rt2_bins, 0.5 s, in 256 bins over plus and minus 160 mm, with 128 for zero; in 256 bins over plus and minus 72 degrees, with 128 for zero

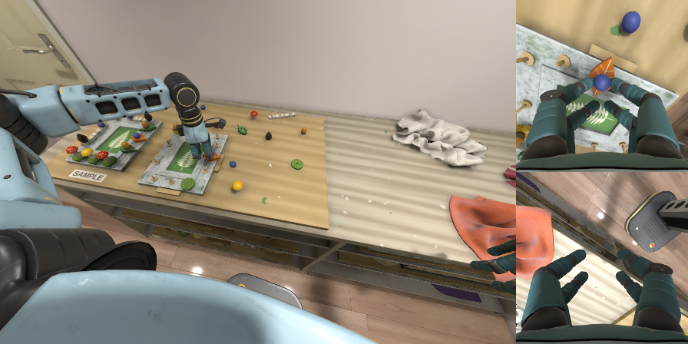R 312 -400 970, 0 0 -100, -68 74 0, 42, tips 19 -29 131, 19 29 131, -19 29 131, -19 -29 131. L 451 324 905, 0 0 -100, -87 -50 0, 19, tips 18 18 131, 19 -18 131, -19 -11 128, -19 11 128. Base. Head 18 53. Camera 123 23 1342, 57 19 -80, 31 -95 0

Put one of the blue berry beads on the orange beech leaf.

0 128 128 128 128 128 128 158 128 128 128 128 128 128 128 128 128 128 128 128 128 128 128 128 128 128 194 128 133 129 128 123 129 128 123 129 128 134 129 128 128 128 128 128
